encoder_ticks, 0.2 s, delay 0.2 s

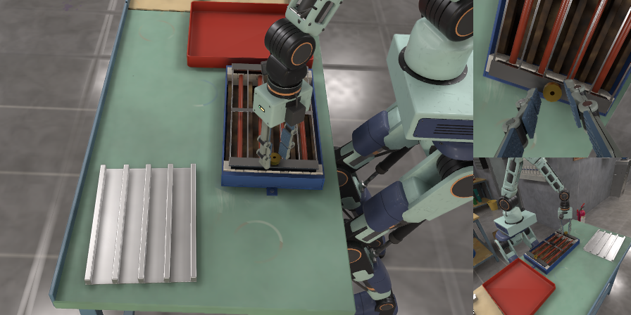R joints -24 24 8 121 -5 34 89, 377 209 80, 0 1 -100, -81 -58 0, 38. Torso joints 327. Base. Camera 476 982 941, -2 -66 -75, -100 -2 4
1775,2326,2136,3429,1993,2439,3066,38,327,0,0,2048

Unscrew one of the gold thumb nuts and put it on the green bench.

1692,2324,2045,3429,2051,2439,3362,14,327,0,0,2048
